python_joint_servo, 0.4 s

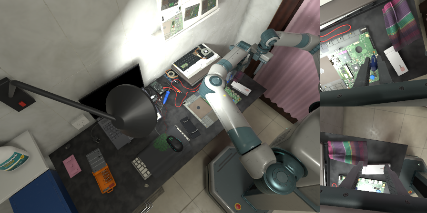R joints 68 61 -59 122 87 -105 -32, 497 -347 148, 0 0 -100, -100 1 0, 60. L joints 93 -12 -97 72 96 -83 68, 555 -215 115, 0 0 -100, -27 -96 0, 19. Torso joints 625. Base. Camera 252 577 1131, 39 -27 -88, -65 -76 -5
right.servo_j([1.194, 1.068, -1.030, 2.128, 1.522, -1.841, -0.556])
right.gripper.move(0.060)
left.servo_j([1.630, -0.215, -1.697, 1.255, 1.668, -1.457, 1.192])
left.gripper.move(0.019)
torso.move(0.625)
base.move(0.000, 0.000, 0.000)

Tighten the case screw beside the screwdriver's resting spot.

right.servo_j([1.192, 1.068, -1.030, 2.128, 1.520, -1.840, -0.556])
left.servo_j([1.653, -0.218, -1.731, 1.258, 1.699, -1.434, 2.211])
left.gripper.move(0.000)
